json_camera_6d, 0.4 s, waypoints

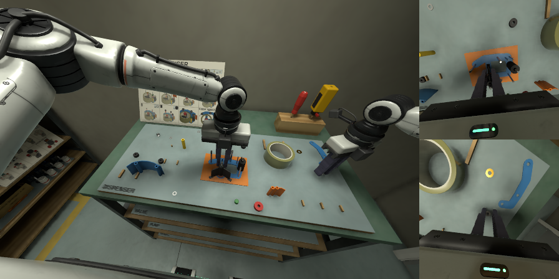R 407 114 504, 0 70 71, 98 -14 14, 19. L 44 81 493, 0 70 71, 99 11 -10, 13. Base. Head 8 45. Camera 465, 0 -70 -71
{"right": {"position": [0.407, 0.114, 0.504], "rotation": [-0.204, -0.697, 0.687, 0.979, -0.145, 0.143], "gripper": 0.019}, "left": {"position": [0.044, 0.081, 0.493], "rotation": [0.147, -0.705, 0.694, 0.989, 0.106, -0.102], "gripper": 0.013}, "base": [0.000, 0.000, 0.000], "head": [0.131, 0.793]}

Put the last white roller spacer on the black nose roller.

{"right": {"position": [0.410, 0.119, 0.510], "rotation": [-0.200, -0.696, 0.689, 0.980, -0.149, 0.135], "gripper": 0.015}, "left": {"position": [0.045, 0.080, 0.494], "rotation": [0.147, -0.704, 0.695, 0.989, 0.107, -0.101], "gripper": 0.013}, "base": [0.000, 0.000, 0.000], "head": [0.132, 0.792]}
